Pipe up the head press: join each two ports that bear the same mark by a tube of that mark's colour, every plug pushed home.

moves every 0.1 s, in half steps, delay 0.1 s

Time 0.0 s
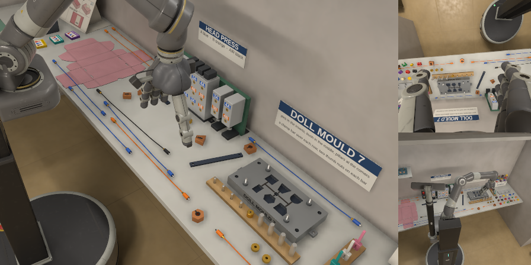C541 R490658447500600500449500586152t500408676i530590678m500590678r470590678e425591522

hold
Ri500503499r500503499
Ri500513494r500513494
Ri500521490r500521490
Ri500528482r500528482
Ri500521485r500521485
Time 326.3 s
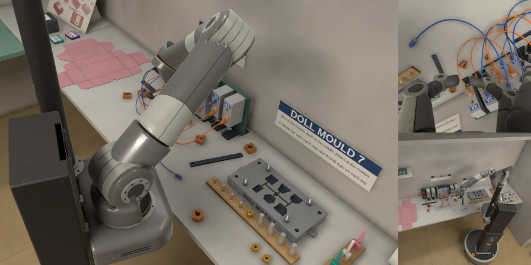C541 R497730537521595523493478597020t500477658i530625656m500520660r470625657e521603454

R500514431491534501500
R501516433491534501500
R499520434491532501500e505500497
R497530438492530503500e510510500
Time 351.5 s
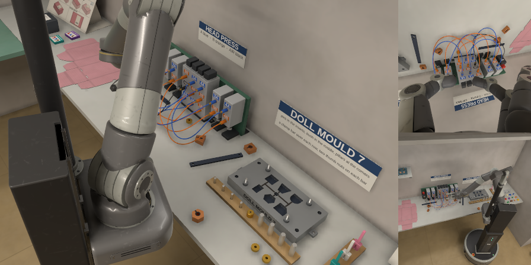C541 R468702545532579552441473576032t500471658i530622659m500527660r470622659e483579446

Rt500496500m500504500
Rt500490504m500512507
Rt500486512m500516516
Rt500474518m500525517
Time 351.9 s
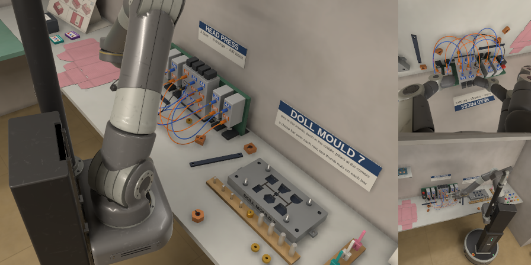C541 R468702545532579552441473576049t500464662i530622659m500537667r470622659e483579446

Rt500470514m500528511
Rt500468508m500529504
Rt500471502m500528500
Rt500470500m500528500
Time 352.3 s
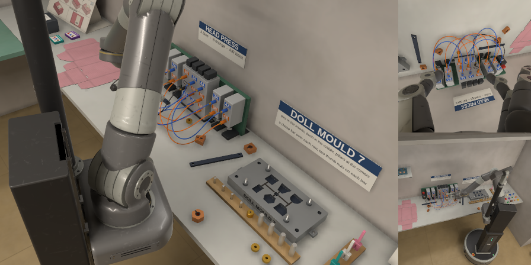C541 R468701545532579552441473576119t500428677i530622659m500570679r470622659e483579446

Rt500482500m500520500
hold
Rt500494499m500503500
hold
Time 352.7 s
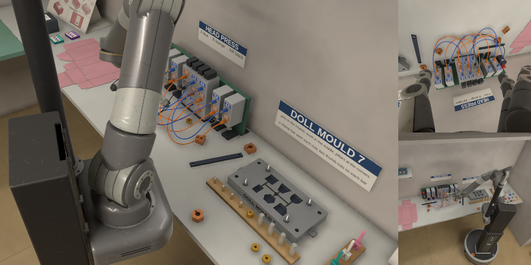C541 R468701545532579552441473576152t500410677i530622659m500591678r470622659e483579446

hold
hold
hold
hold
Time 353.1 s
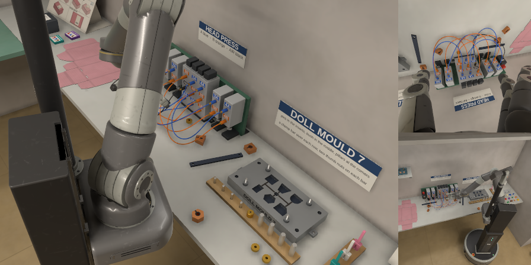C541 R468701545532579552441473576152t500407676i530622659m500591678r470622659e483579446

hold
hold
hold
hold
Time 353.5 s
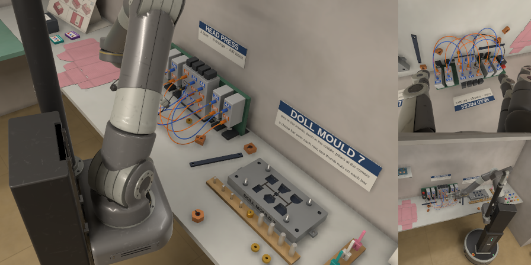C541 R468701545532579552441473576152t500407676i530622659m500591678r470622659e483579446

hold
hold
hold
hold
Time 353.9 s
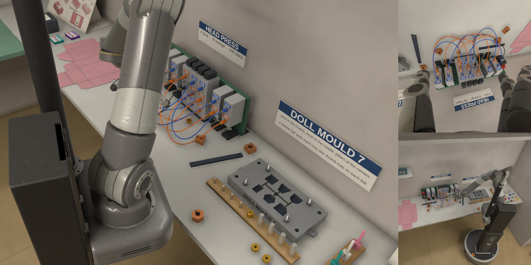C541 R468701545532579552441473576152t500407676i530622659m500591678r470622659e483579446

done
